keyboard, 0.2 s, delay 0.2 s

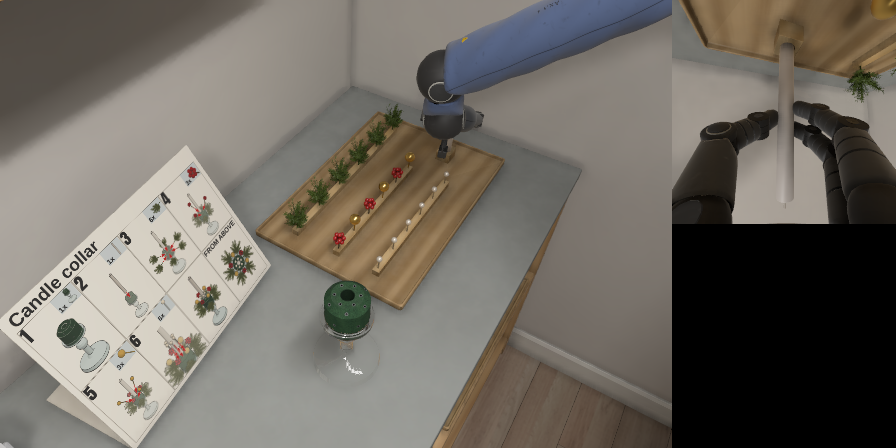R 265 759 1055, 26 53 80, -95 -2 32, 12, tips 0 -17 176, 15 19 178, -15 16 177. Base. Camera 898, 0 73 68, 100 0 0

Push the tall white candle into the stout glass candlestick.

> r10 x12
